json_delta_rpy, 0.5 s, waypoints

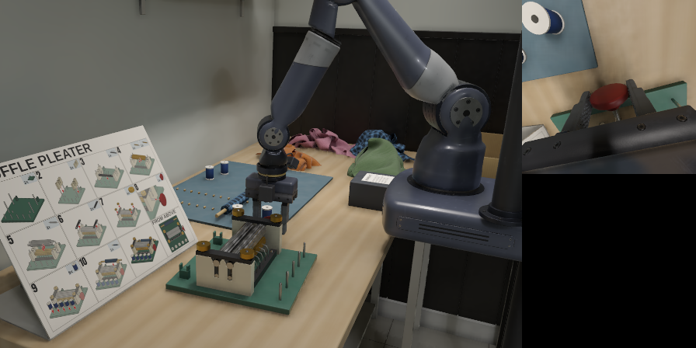R 416 163 47, 0 0 -100, -99 -10 0, 52. Base. Camera 5 1119 510, 40 -87 -31, -91 -42 2

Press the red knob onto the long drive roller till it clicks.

{"arm": {"position": {"x": -1.2, "y": 8.7, "z": -1.6}, "rotation": {"roll": -0.9, "pitch": -0.1, "yaw": 0.0}, "grip": 0.39}, "base": {"forward": 0.1, "left": -0.1, "turn_left": 0.0}}
